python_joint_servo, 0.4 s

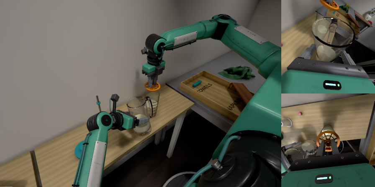R joints 102 23 -98 102 -80 85 -102, 543 -34 221, 0 -1 -100, 0 -100 1, 21. L joints 23 47 -30 119 99 -65 -32, 475 123 139, 1 -87 -49, -95 -16 26, 90. Torso joints 609. Base. Camera 144 412 641, 57 -52 -64, -66 -75 2
right.servo_j([1.779, 0.405, -1.714, 1.780, -1.403, 1.478, -1.787])
right.gripper.move(0.021)
left.servo_j([0.410, 0.814, -0.520, 2.072, 1.725, -1.139, -0.554])
left.gripper.move(0.090)
torso.move(0.609)
base.move(0.000, 0.000, 0.000)

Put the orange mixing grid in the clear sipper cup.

right.servo_j([1.768, 0.400, -1.719, 1.780, -1.416, 1.468, -1.782])
right.gripper.move(0.017)
left.servo_j([0.327, 0.874, -0.413, 1.983, 1.740, -1.084, -0.853])
left.gripper.move(0.077)
